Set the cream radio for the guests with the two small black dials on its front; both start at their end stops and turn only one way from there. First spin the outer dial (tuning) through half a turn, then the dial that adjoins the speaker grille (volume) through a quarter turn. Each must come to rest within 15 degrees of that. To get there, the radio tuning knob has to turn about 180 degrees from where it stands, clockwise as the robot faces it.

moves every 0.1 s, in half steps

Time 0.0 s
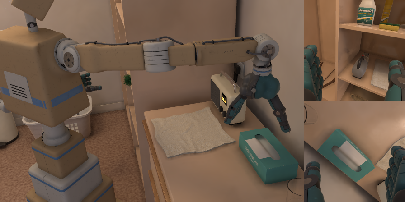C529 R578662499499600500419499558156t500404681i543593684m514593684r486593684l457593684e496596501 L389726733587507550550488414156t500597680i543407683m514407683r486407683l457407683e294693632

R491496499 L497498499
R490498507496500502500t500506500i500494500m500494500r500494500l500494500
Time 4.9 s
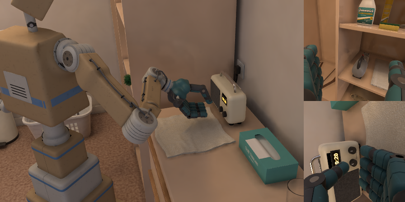C529 R543688575582557499443582500023t500474680i543523683m514523683r486523683l457523683e475657495 L389726733587507550550488414156t500597680i543407683m514407683r486407683l457407683e294693632

R525514502
R527516502
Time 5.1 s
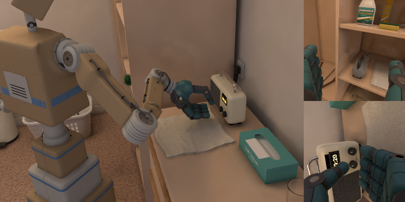C529 R547690576582557499443582500023t500474680i543523683m514523683r486523683l457523683e475658495 L389726733587507550550488414156t500597680i543407683m514407683r486407683l457407683e294693632

R526516500
R526518500
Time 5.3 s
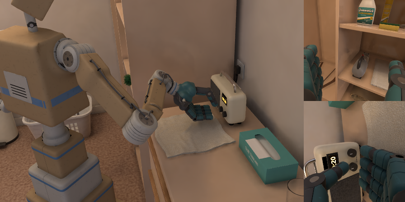C529 R550693576582557499443582500023t500474680i543523683m514523683r486523683l457523683e474659496 L389726733587507550550488414156t500597680i543407683m514407683r486407683l457407683e294693632

R524518501
R522520501
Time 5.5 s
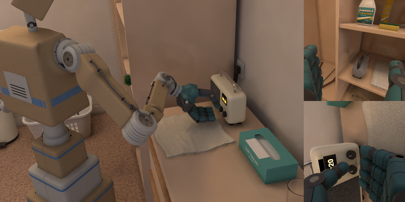C529 R553695576582557499443582500023t500474680i543523683m514523683r486523683l457523683e474660497 L389726733587507550550488414156t500597680i543407683m514407683r486407683l457407683e294693632

R520520502
R514518503
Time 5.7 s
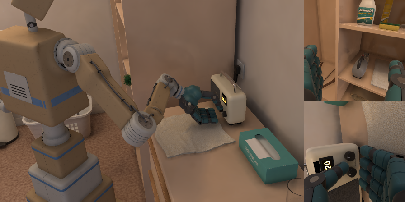C529 R555698576582557499443582500023t500474680i543523683m514523683r486523683l457523683e473663499 L389726733587507550550488414156t500597680i543407683m514407683r486407683l457407683e294693632

R506514500
R500508496
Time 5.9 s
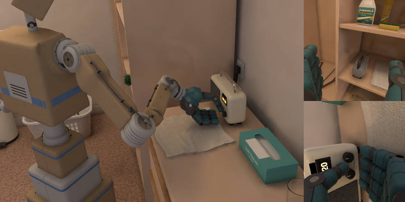C529 R556700576582557499443582500023t500474680i543523683m514523683r486523683l457523683e472664499 L389726733587507550550488414156t500597680i543407683m514407683r486407683l457407683e294693632

R499506492
R500500489500502500500
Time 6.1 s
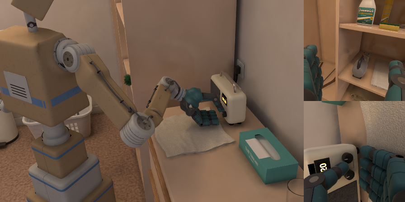C529 R556700576583556499444583500024t500473680i543523683m514523683r486523683l457523683e472664499 L388726733587507550550488414156t500597680i543407683m514407683r486407683l457407683e294693632

R501498487
R501496487
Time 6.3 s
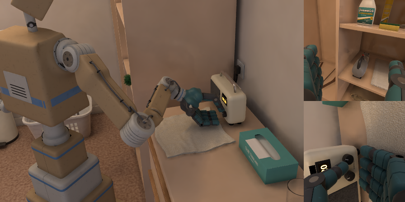C529 R556700575583556499444583501025t500473680i543523683m514523683r486523683l457523683e472663498 L388726733587507550550488414156t500597680i543407683m514407683r486407683l457407683e294693632

R501496487
R501496487
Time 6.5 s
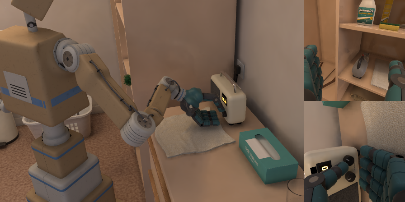C529 R556699574583556499444583501025t500473680i543523683m514523683r486523683l457523683e473662497 L388726733587507550550488414156t500597680i543407683m514407683r486407683l457407683e294693632

R500496485
R500498485
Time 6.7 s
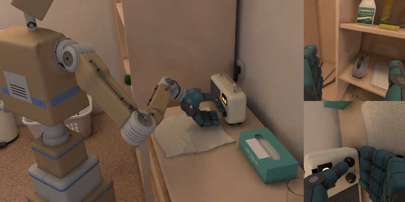C529 R556699573583556499444583501025t500472681i543523683m514523683r486523683l457523683e473660496 L388726733587507550550488414156t500597680i543407683m514407683r486407683l457407683e294693632

R501500487
R501500487
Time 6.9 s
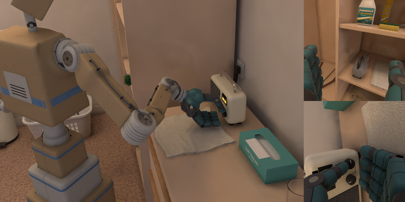C529 R556699571583556499444583501025t500472681i543523683m514523683r486523683l457523683e474658495 L389726733587507550550488414156t500597680i543407683m514407683r486407683l457407683e294693632

R501500487
R501502487t500502499
